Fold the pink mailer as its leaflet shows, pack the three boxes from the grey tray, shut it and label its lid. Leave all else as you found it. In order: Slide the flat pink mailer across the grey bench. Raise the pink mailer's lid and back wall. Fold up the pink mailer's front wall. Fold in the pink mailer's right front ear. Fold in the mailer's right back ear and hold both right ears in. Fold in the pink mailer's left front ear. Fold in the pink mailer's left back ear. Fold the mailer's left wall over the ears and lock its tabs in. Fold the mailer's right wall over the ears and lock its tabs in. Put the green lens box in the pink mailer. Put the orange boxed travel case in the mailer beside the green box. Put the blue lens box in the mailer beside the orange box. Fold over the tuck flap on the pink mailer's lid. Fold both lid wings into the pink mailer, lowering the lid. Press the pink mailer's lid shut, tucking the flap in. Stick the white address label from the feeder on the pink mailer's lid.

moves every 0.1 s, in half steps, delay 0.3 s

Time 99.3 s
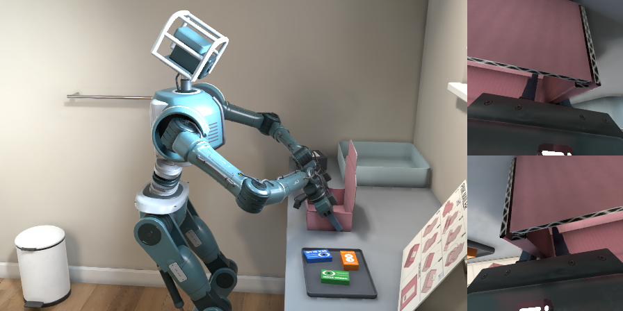C518 R591703652556582494511499599028e513650597 L594703707557582495510500600028e535643779

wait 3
L497500501
hold
hold
L500502500
hold
R497496501 L500496500
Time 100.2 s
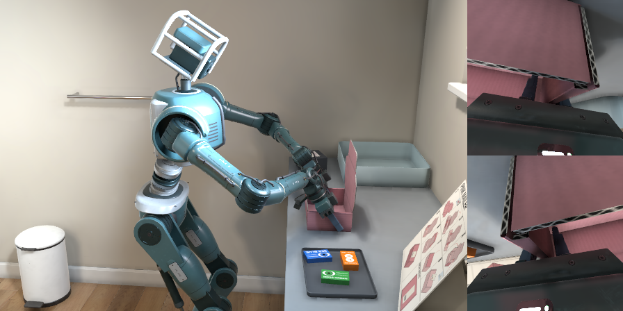C518 R591703652557582494511499599028e512650597 L594703707557582495509500600028e535643780

R488468504e504482491 L495468504
R477436506499500502523 L489436509499502502522
R461414500499498504500 L471414517500502507500
R450414485499496512540 L460410523502502511500
R448432452496482517536 L465414534502514511500e489448548
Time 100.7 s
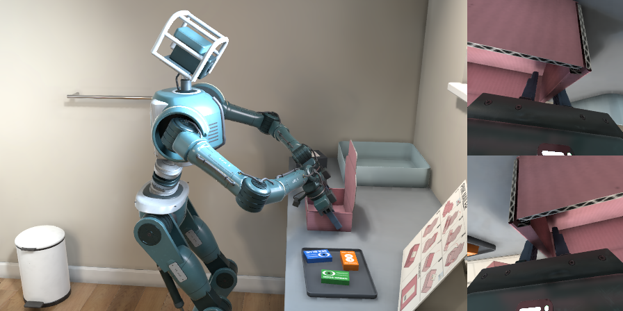C518 R589699653557582494511499599028e513649596 L593699708557582494510500600029e535642780

R452456421492464519540 L480424547503530509500
R456474390486446520537 L491430562507552507500
R460484371484432520533 L494434566508568506500
R469490365483428522500 L496436563507576505500
R475496367483430522500 L498442549507576505500
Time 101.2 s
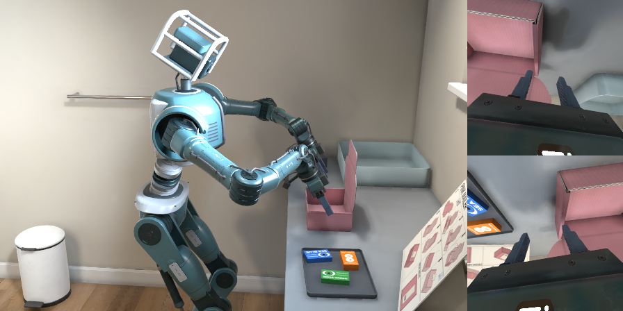C518 R577682641547588500493504600071e507638584 L586678717549586488525499597050e533630792

R487504367481428524500 L505444532505572506500
R495510363480426525500 L515442517507568507500
R502514363480422525500e507482500 L528444509508566506500
R506518368480422525500 L539450503507564505500
R508522382483430522500 L547464498507562505500
